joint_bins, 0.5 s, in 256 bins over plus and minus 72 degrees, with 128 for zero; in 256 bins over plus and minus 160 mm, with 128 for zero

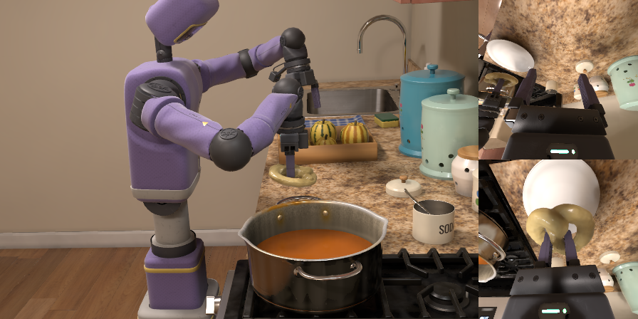R joints 72 43 -60 115 82 -110 65, 326 -127 149, 0 0 -100, -2 100 0, 18. L joints 91 56 -67 109 96 -96 4, 362 158 228, 16 -20 -97, 77 63 0, 68. Torso joints 446. Camera 378 -1395 591, -12 94 -31, 99 11 -7

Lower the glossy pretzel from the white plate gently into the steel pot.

141 133 123 126 139 129 126 63 128 128 128 128 128 128 128 255 127
